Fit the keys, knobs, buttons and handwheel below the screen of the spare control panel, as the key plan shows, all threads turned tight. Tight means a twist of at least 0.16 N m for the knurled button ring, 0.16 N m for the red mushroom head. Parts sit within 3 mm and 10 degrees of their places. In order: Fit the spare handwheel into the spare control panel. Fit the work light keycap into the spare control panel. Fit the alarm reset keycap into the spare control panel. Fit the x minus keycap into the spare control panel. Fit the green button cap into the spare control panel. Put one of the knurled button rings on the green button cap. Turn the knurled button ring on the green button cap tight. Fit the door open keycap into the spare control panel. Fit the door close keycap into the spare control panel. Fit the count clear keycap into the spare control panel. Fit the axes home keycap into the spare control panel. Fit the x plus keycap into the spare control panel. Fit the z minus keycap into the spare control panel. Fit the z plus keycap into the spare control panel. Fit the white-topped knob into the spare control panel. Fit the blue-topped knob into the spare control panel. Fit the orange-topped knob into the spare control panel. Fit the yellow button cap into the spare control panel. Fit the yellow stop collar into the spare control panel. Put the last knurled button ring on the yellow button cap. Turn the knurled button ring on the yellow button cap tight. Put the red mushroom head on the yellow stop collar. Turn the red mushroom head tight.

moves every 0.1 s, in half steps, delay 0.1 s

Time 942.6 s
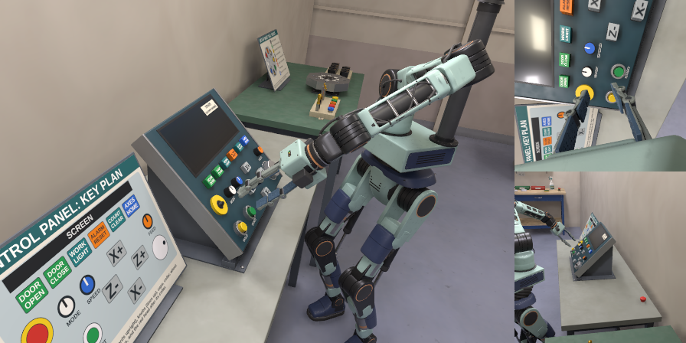C528 R511625462435574518576561523051e627543487

R473412581504494490500
R468412585504494490500
R466416587506492490500
R464418587506492490500
R460422588506492490500
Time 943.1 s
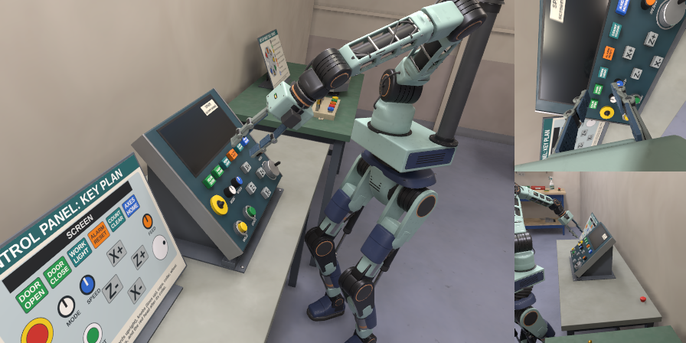C528 R502599487441579517579552532051e619515507

R456424590506492490500
R456430590506492490500
R454432592504490490500
R454438594504488490500
R450440598506488490500
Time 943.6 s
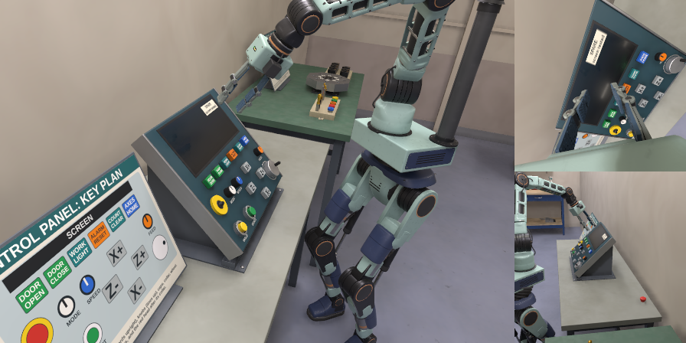C528 R491582510447583515580544541051e611504522

R450450600506488488500
R450456604507486486500
R449468610505484486500
R451478612505484486500
R455492614505482486500
